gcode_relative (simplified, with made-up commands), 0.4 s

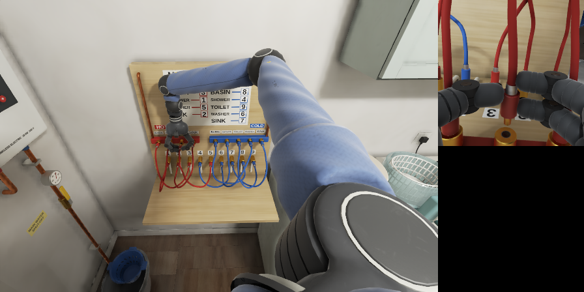R 839 -568 308, -2 2 -100, 70 71 0, 10, tips 0 -18 158, 15 13 159, -15 16 160. Base. Head -48 37. Camera 117 -75 977, 53 -59 -60, -74 -67 0

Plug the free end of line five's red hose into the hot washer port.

G91 G1 X2.0 Y-2.3 Z-0.3 A-0.6 B-0.6 C0.0 S0.0
